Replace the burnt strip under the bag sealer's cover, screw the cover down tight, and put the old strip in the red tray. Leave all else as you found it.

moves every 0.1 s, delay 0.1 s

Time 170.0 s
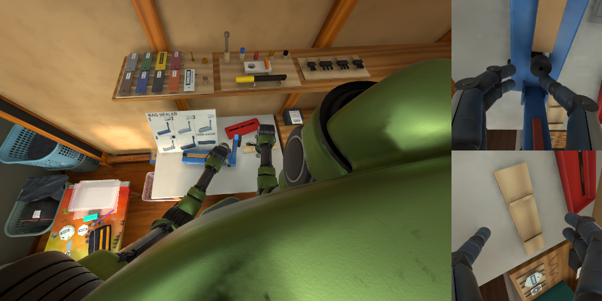C566 R553717355504591542505458591102t500440645i512559647m488558647e544649262 L504721334517599499505500600031t500525646i512477647m488477646e456647241 E473566

L476500480t500499500
L467499493
L465499506
L475499518t500504501
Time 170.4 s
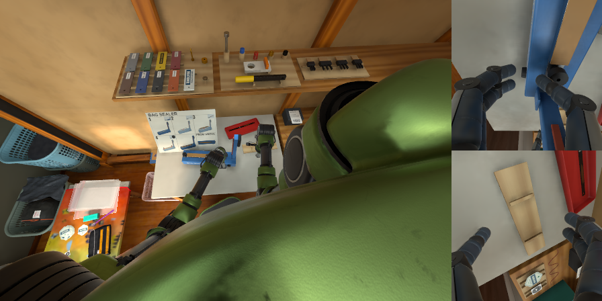C566 R553717355504591542504458591102t500440645i512559647m488558647e544650263 L496721331517598499506500600027t500521645i512477647m488477646e453648236 E473566

L489499525t500505501
L508500523t500502500
L523501515
L532500503
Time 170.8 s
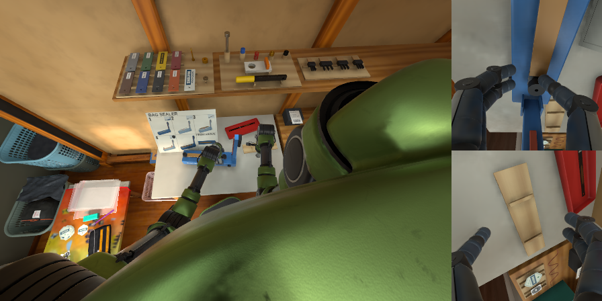C566 R553717355504591542504458591102t500440645i512559647m488558647e544649262 L496721338517598499505500600032t500526646i512477647m488477646e455647242 E473566

L534500492t500499500
L524500480t500497499
L510500474t500496499
L491499475t500498500
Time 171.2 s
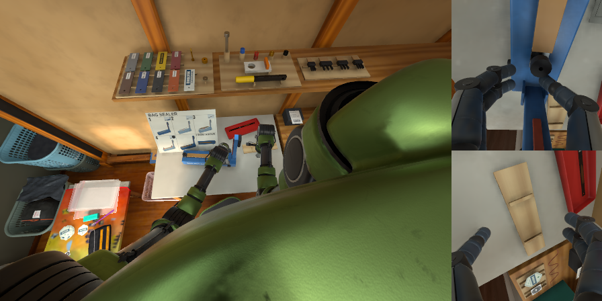C566 R553717355504591542505458591102t500440645i512559647m488558647e544649262 L504721334517599499505500600031t500525645i512477647m488477646e456647241 E473566

L477499480
L468499493
L465499506t500501500
L474499518
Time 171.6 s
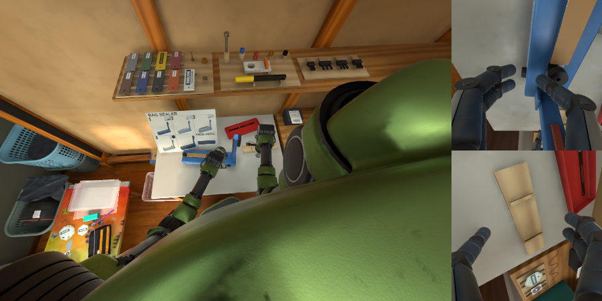C566 R553717355504591542504458591102t500440645i512559647m488558647e544650263 L496721331517598499506500600027t500521645i512477647m488477646e453648236 E473566

L488499525t500505501
L508500523t500502500
L523501515t500501500
L532500503
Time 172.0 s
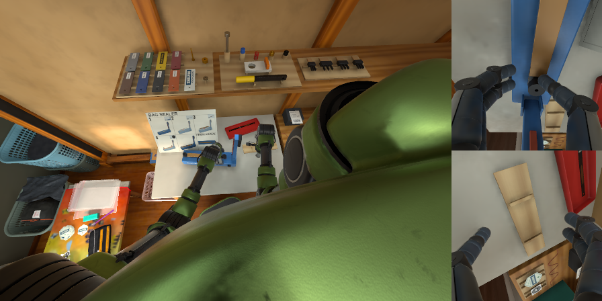C566 R553717355504591542504458591102t500440645i512559647m488558647e544649262 L496721338517598499505500600031t500525645i512477647m488477646e455647242 E473566

L534500492t500499500
L525500480t500497500
L511500474
L491499475
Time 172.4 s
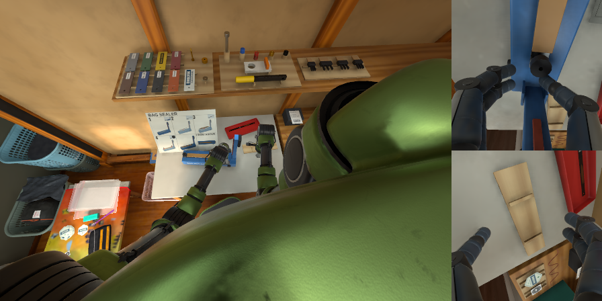C566 R553717355504591542505458591102t500440645i512559647m488558647e544649262 L504721334517599499505500600031t500525646i512477647m488477646e457647241 E473566

L476500480
L468499493
L465499506t500501500
L474499518
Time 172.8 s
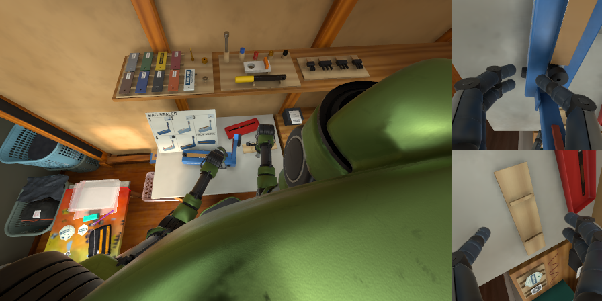C566 R553717355504591542504458591102t500440645i512559647m488558647e544650263 L496721331517598499506500600027t500521645i512477647m488477646e453648236 E473566

L488499525t500505501
L508500523t500502500
L522501516
L527500504
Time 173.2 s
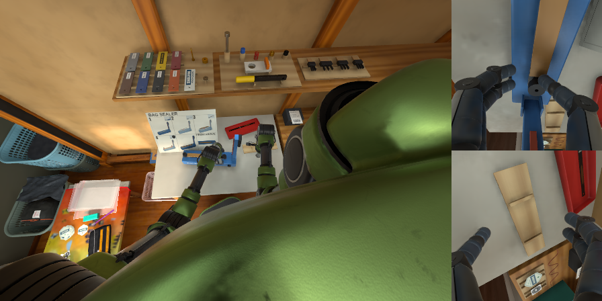C566 R553717355504591542504458591102t500440645i512559647m488558647e544649262 L496722338517598499505500600031t500525645i512477647m488477646e455647242 E473566

L526499493t500499500
L520500483
L514500481
L510500493t500495499
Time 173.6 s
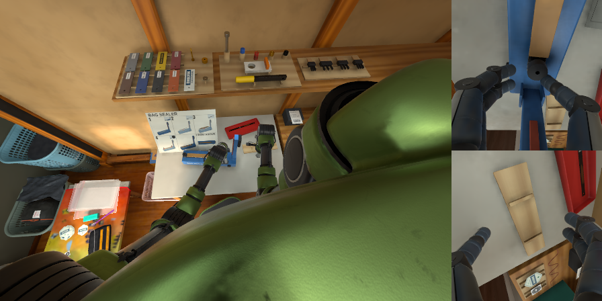C566 R553717355504591542505458591102t500440645i512559647m488558647e544649262 L503721335517599500505499600034t500528646i512477647m488477646e457647242 E473566

L506500509t500494499
L486499524t500495499
L467499526t500499500
L468498505t500501500
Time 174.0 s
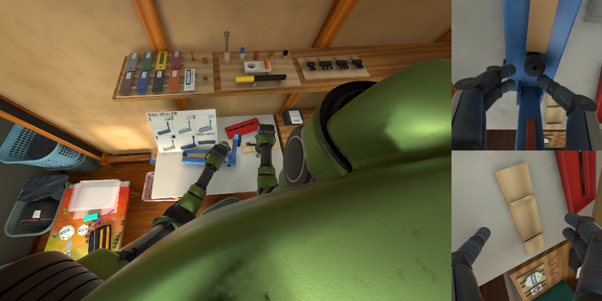C566 R553717355504591542505458591102t500440645i512559647m488558647e544650262 L500722341517599499505500600028t500522645i512477647m488477646e457645246 E473566

L484498482
L507499476t500502500
L522500484
L525501486
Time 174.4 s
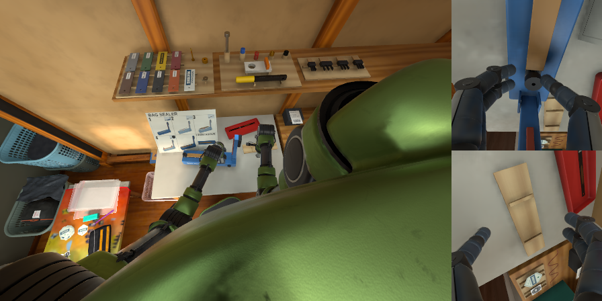C566 R554717355504591542504458591102t500440645i512559647m488558647e545649262 L499721337517598500505499600038t500532646i512477647m488477646e456647242 E473566

L521502485t500491499
L515502495t500489498
L509500509500500501500t500489498
L496500519500500509500t500492499
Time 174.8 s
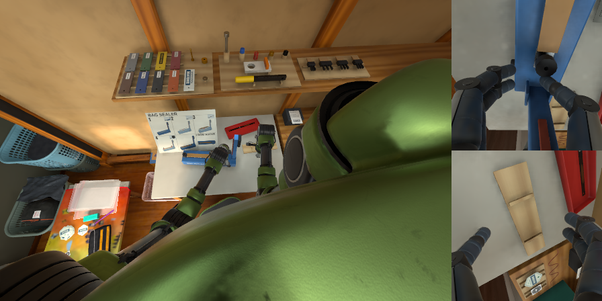C566 R553717355504591542505458591102t500440645i512559647m488558647e544649262 L504722336517599500505500600029t500523645i512477647m488477646e457646243 E473566

L483501519501500517500t500500501
L482501513501500516500t500503501
L489499506501500510500
hold
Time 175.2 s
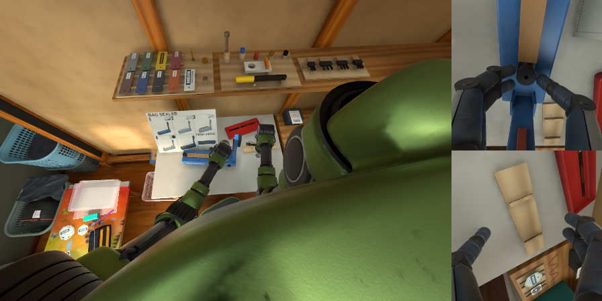C566 R553717355504591542504458591102t500440645i512559647m488558647e544649262 L500722341501600500505500600029t500523646i512477647m488477646e461644248 E473566

Lt500501500
L499499498
hold
hold
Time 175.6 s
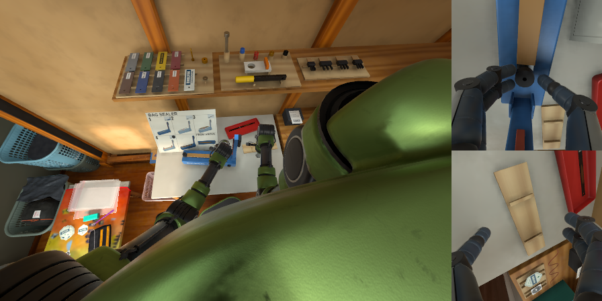C566 R553717355504591542505458591102t500440645i512559647m488558647e544649262 L499722341500600500505500600030t500524646i512477647m488477646e461644249 E473566

hold
hold
L499499498
hold
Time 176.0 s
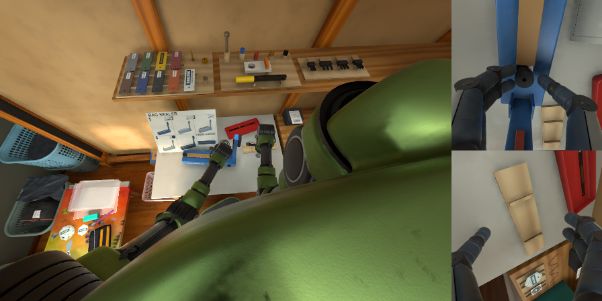C566 R553717355504591542505458591102t500440645i512559647m488558647e544649262 L499722341500600500505500600030t500524646i512477647m488477646e461644248 E473566

hold
hold
hold
L492499488499500491500
L488497480499500483500
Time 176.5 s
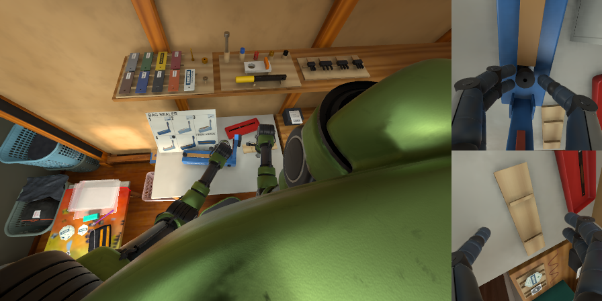C566 R553717355504591542505458591102t500440645i512559647m488558647e544649262 L499722341501600500505500600030t500524646i512477647m488477646e460645247 E473566

L498498481499500483500
L514499488
L520500488t500492498
L519500486t500489498
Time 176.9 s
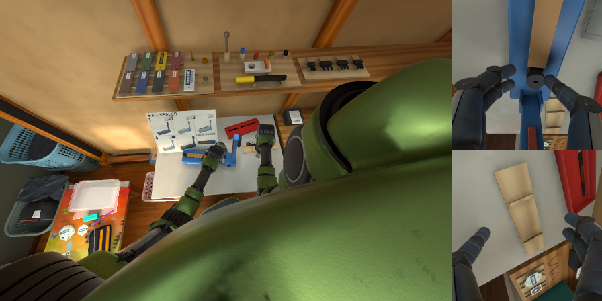C566 R554717355504591542504458591102t500440645i512559647m488558647e544649261 L500721337517599499505500600039t500533647i512477647m488477646e457647242 E473566

L514500495t500487497
L508500509t500488497
L486499523t500491498
L466499526t500500501
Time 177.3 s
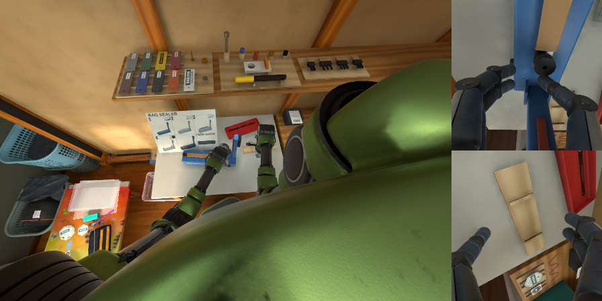C566 R553717355504591542505458591102t500440645i512559647m488558647e544649262 L504722337517599499505500600027t500520644i512477647m488477646e457646245 E473566

L467499506t500504501
L483499483t500505501
L507499477
L523500484
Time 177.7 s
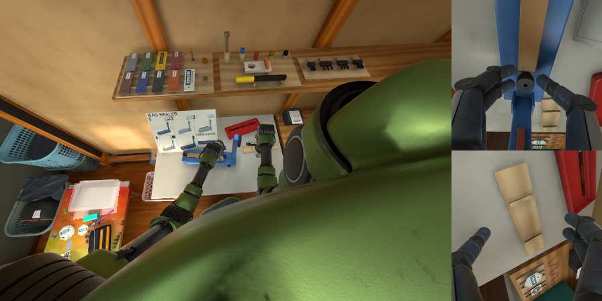C566 R553717355504591542504458591102t500440645i512559647m488558647e544649261 L496721338517598499505500600031t500524645i512477647m488477646e455647241 E473566

L526501487
L523501486t500491499
L516501495t500488498
L511500508499499500500t500487498
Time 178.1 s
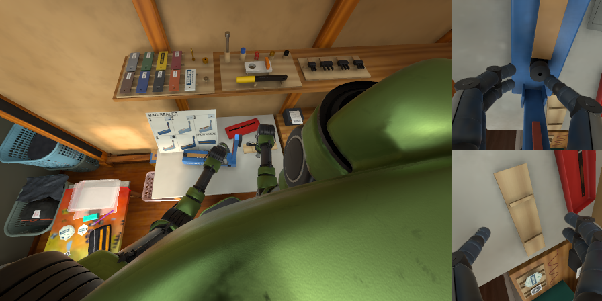C566 R553717355504591542505458591102t500440645i512559647m488558647e544649261 L503721335517599499505500600037t500530647i512477647m488477646e457647241 E473566

L501499516498494504500t500492498
L491499515496487509500t500499500
L485500511494483513500t500503500
L484499508494481513500t500504501
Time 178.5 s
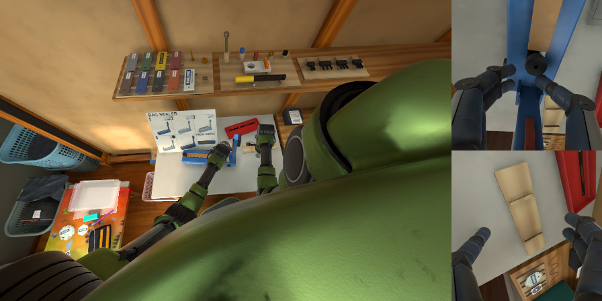C566 R553717355504591542504458591102t500440645i512559647m488558647e544649262 L503722340511599497497503600027t500521645i512477647m488477646e461644249 E473566

L489499505496486510500
L494498501
L497499499
hold
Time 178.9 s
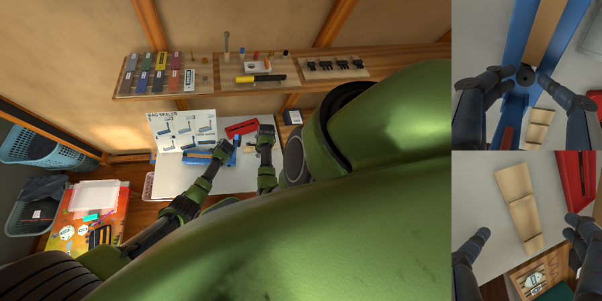C566 R553717355504591542505458591102t500440645i512559647m488558647e544649262 L499722341502600493481507598030t500524646i512477647m488477646e463642253 E473566

hold
hold
Lt500495500i500505500m500505500
hold
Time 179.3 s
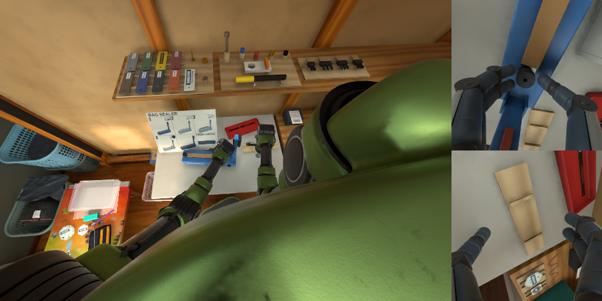C566 R553717355504591542504458591102t500440645i512559647m488558647e544649262 L499722341501600494481507598030t500524646i512477647m488477646e464642253 E473566

Lt500495500i500505500
Lt500495500i500505500m500505500
Lt500495500i500505500m500505500
Lt500499500i500501500m500505500
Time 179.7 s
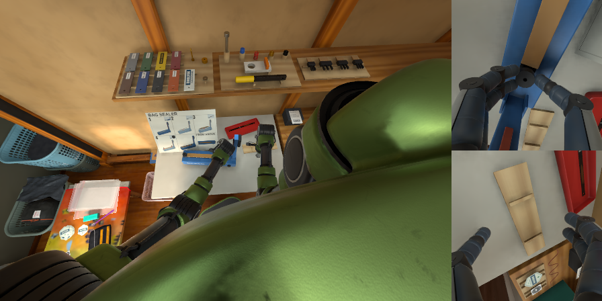C566 R553717355504591542505458591102t500440645i512559647m488558647e544649262 L499722341501600494481507598019t500518646i512482647m488482647e463642253 E473566

Lt500488495i500509497m500508497
Lt500476488i500518492m500517492
Lt500468481i500526488m500525488
hold
Li500525488
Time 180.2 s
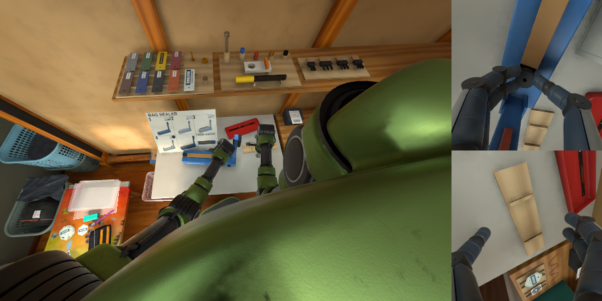C566 R553717355504591542505458591102t500440645i512559647m488558647e544649262 L499722341501600493481507598014t500515644i512484646m488484646e463642253 E473566

Lt500471483
L500498499500504500500
L500498499500510500500
L500498500500515500500
L500498500500518500500
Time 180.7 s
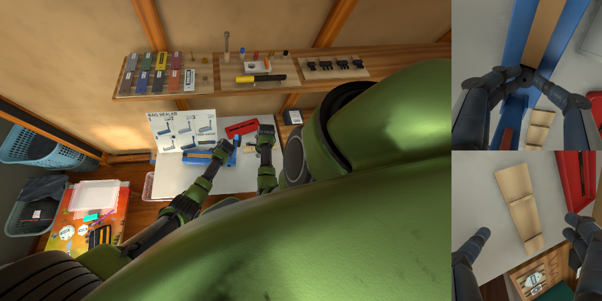C566 R553717355504591542505458591102t500440645i512559647m488558647e544649262 L499722341501600493487507599014t500515644i512484646m488484646e463642253 E473566

L500498499500520500500
L500498499500520500500
L500498499501520500500
L500498499501520500500
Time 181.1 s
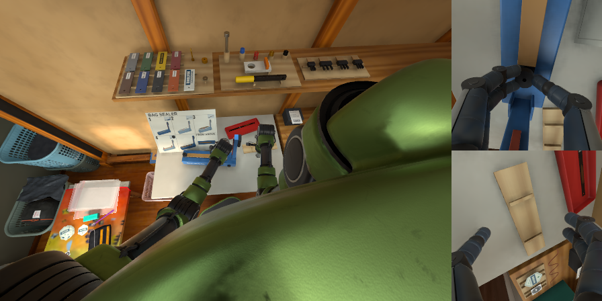C566 R553717355504591542505458591102t500440645i512559647m488558647e544649262 L499722341499600492509508599014t500515644i512484646m488484646e462643252 E473566

L500498499501517500500
hold
hold
hold
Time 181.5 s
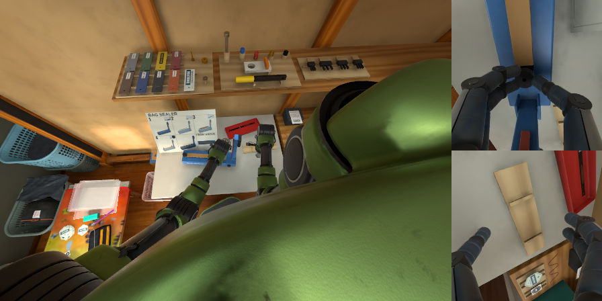C566 R553717355504591542505458591102t500440645i512559647m488558647e544649262 L499722341498600493525507597014t500515644i512484646m488484646e461643252 E473566

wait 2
Lt500485493i500514495m500513495
Lt500501500i500501500m500501500
Lt500501500i500499500m500499500
Lt500502500i500498500m500498500
Lt500503500i500497500m500497500
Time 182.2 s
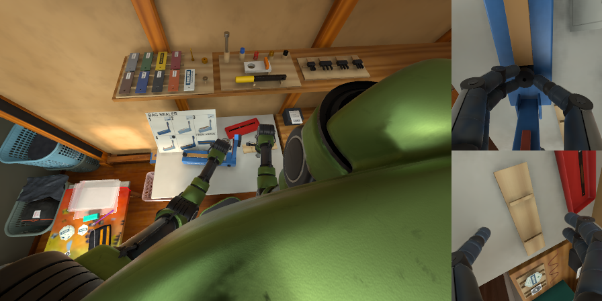C566 R553717355504591542505458591102t500440645i512559647m488558647e544649262 L499722341498600493526507596019t500517644i512481647m488482647e461643252 E473566

Lt500508500i500493499m500492499
Lt500511500i500489499m500488499
Lt500509501i500491500m500488500
Li500495500m500494500
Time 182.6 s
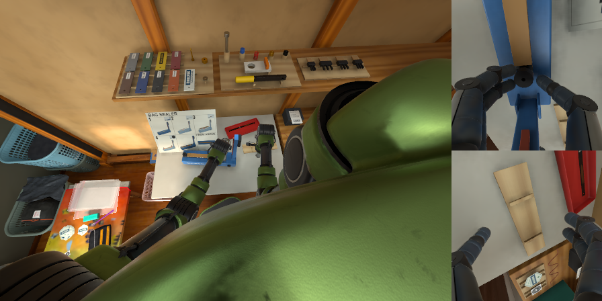C566 R553717355504591542505458591102t500440645i512559647m488558647e544649262 L499722342498600493526507596036t500526645i512473646m488473646e461643252 E473566

Lt500503501m500499501
Lm500502500
hold
L499495499m500501500
L499487499
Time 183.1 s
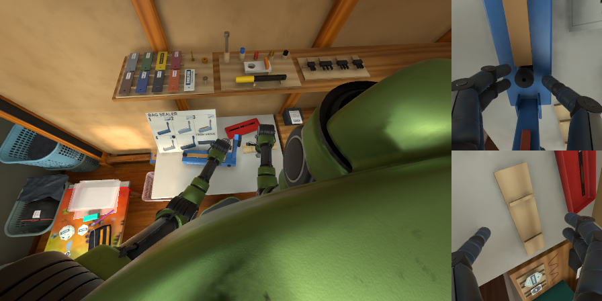C566 R553717355504591542505458591102t500440645i512559647m488558647e544649262 L499721341498600493526507596042t500530646i512471646m488471646e461643252 E473566

L497478498501499499500
L494471496504497498500
L487465492509494495500
L478459486516489492500
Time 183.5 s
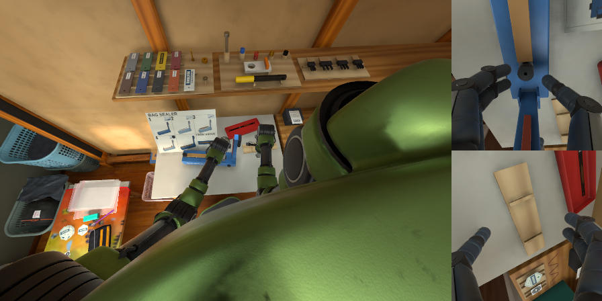C566 R553717355504591542505458591102t500440645i512559647m488558647e544649262 L498713341500600497524502597042t500530646i512471646m488471646e458645246 E473566

L468454483519487489500
L461453481519488488500
L454456481519491490500
L449461483520494495500
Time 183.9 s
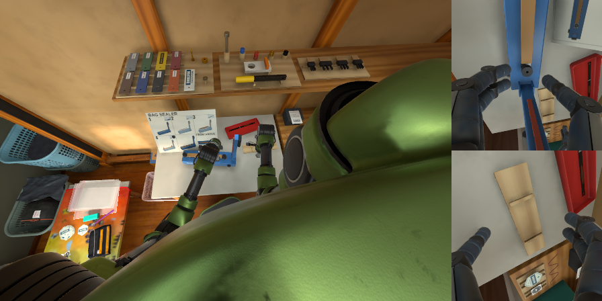C566 R553717355504591542504458591102t500440645i512559647m488558647e544650262 L486698336512597520509479597042t500530646i512471646m488471646e449650227 E473566

L451477485520495500500
L459500488518495502500
L472514492513496502500
L485514495508498501500
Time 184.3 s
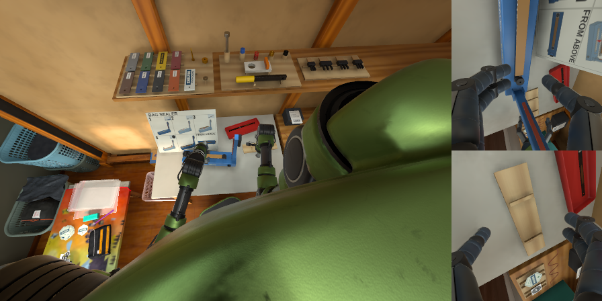C566 R553717355504591542504458591102t500440645i512559647m488558647e544650262 L472695333510591539504460592042t500530646i512470646m488471646e444649211 E473566

hold
hold
hold
hold
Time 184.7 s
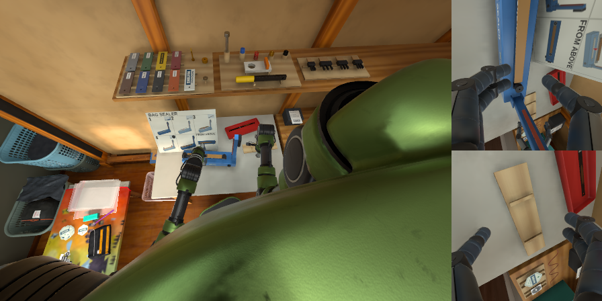C566 R553717355504591542504458591102t500440645i512559647m488558647e544649262 L471697333510590542504457590042t500530646i512471646m488471646e444649209 E473566

hold
hold
L501500498
hold
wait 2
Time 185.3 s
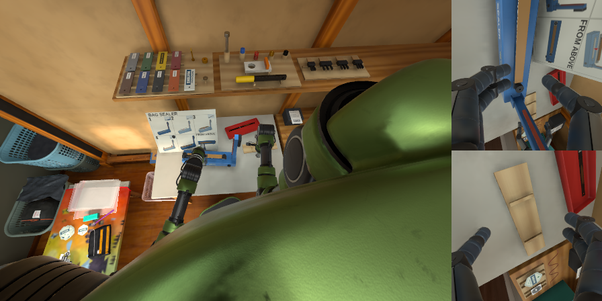C566 R553717355504591542504458591102t500440645i512559647m488558647e544649262 L471697333510590542504457590042t500530646i512471646m488471646e444649209 E473566

hold
hold
hold
hold
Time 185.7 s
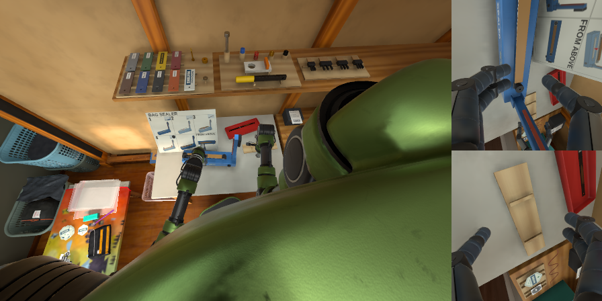C566 R553717355504591542504458591102t500440645i512559647m488558647e544649262 L471697332510590542504457590042t500530646i512471646m488471646e444649209 E473566

hold
hold
hold
hold
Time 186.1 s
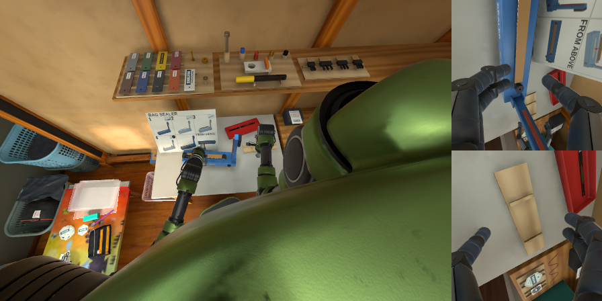C566 R553717355504591542504458591102t500440645i512559647m488558647e544649262 L471697332510590542504457590042t500530646i512471646m488471646e444649209 E473566

done
